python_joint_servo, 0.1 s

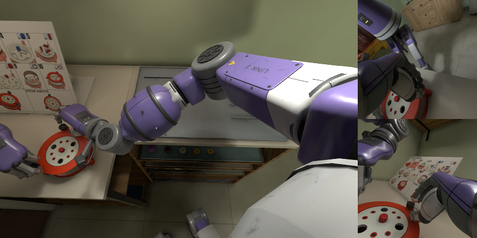R joints 84 14 -109 92 -28 -56 129, 511 150 75, 44 51 -74, 81 14 57, 30, tips 15 24 124, 24 70 126, 7 70 125, -10 40 66. L joints 102 43 -106 69 118 -94 -140, 435 266 65, -2 -2 -100, 95 32 -3, 14, tips 16 -32 124, 24 -60 125, 7 -62 125, -10 -43 56. Torso joints 463. Base. Head -29 60. Camera 129 -33 534, 44 -25 -86, -49 -87 0
right.servo_j([1.467, 0.236, -1.907, 1.612, -0.488, -0.985, 2.245])
right.gripper.move(0.030)
right.move_thumb(0.015, 0.024, 0.124)
right.move_index(0.024, 0.070, 0.126)
right.move_middle(0.007, 0.070, 0.125)
right.move_ring(-0.010, 0.040, 0.066)
left.servo_j([1.773, 0.744, -1.853, 1.201, 2.062, -1.634, -2.436])
left.gripper.move(0.014)
left.move_thumb(0.016, -0.032, 0.124)
left.move_index(0.024, -0.060, 0.125)
left.move_middle(0.007, -0.062, 0.125)
left.move_ring(-0.010, -0.043, 0.056)
torso.move(0.463)
base.move(0.000, 0.000, 0.000)
head.move(-0.510, 1.041)

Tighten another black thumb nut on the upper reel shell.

right.servo_j([1.458, 0.232, -1.911, 1.597, -0.497, -0.980, 2.251])
right.gripper.move(0.046)
right.move_thumb(0.010, 0.010, 0.125)
right.move_index(0.024, 0.069, 0.126)
left.servo_j([1.829, 0.651, -1.947, 1.266, 1.885, -1.718, -2.746])
left.gripper.move(0.001)
left.move_thumb(0.014, -0.044, 0.120)
left.move_index(0.023, -0.057, 0.123)
left.move_middle(0.006, -0.056, 0.123)
head.move(-0.511, 1.040)
